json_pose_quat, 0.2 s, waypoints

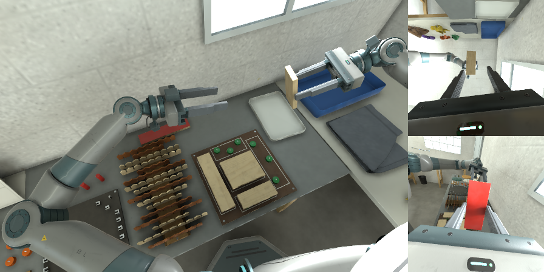R 570 -111 388, -4 94 -33, 100 6 3, 57. L 562 131 395, 16 -97 -16, 97 19 -17, 66. Base. Camera 134 222 880, 53 -5 -85, -14 -99 -3
{"right": {"position": [0.570, -0.111, 0.388], "rotation": [0.410, -0.553, -0.600, -0.407], "gripper": 0.057}, "left": {"position": [0.562, 0.131, 0.395], "rotation": [0.457, 0.441, 0.621, -0.460], "gripper": 0.066}, "base": [0.000, 0.000, 0.000]}

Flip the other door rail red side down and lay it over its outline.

{"right": {"position": [0.580, -0.061, 0.436], "rotation": [0.473, -0.518, -0.533, -0.473], "gripper": 0.044}, "left": {"position": [0.574, 0.104, 0.412], "rotation": [0.490, 0.485, 0.532, -0.491]}}
